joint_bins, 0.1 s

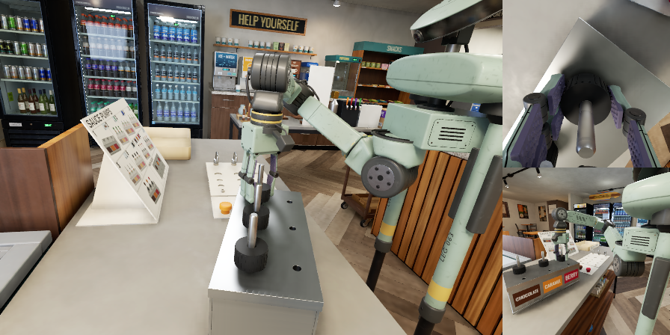R joints 47 114 -66 118 122 -98 138, 573 126 147, 1 -1 -100, -86 -51 0, 46. Torso joints 605. Base. Camera 607 688 397, -2 -94 -34, -100 -1 8

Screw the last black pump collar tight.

128 128 128 128 128 128 128 119 128 128 128 128
